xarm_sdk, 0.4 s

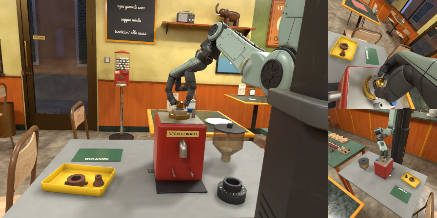R 470 247 282, 1 0 -100, 38 93 0, 30, tips 19 31 148, 31 81 150, 8 81 150, -13 48 80. Camera -325 216 418, 97 11 -21, 12 -99 5
arm.set_servo_cartesian([470.0, 247.2, 282.1, -180.0, 0.5, 157.7])
arm.set_gripper_position(224)
arm.move_thumb(19.5, 31.4, 148.4)
arm.move_index(31.1, 80.8, 150.4)
arm.move_middle(8.3, 80.9, 149.6)
arm.move_ring(-13.0, 48.1, 79.9)

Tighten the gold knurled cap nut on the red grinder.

arm.set_servo_cartesian([470.4, 247.2, 282.2, -179.7, 0.0, 196.8])
arm.set_gripper_position(127)
arm.move_thumb(19.5, 39.0, 148.4)
arm.move_index(31.1, 70.8, 149.8)
arm.move_middle(8.3, 73.1, 149.5)
arm.move_ring(-13.0, 48.1, 80.0)
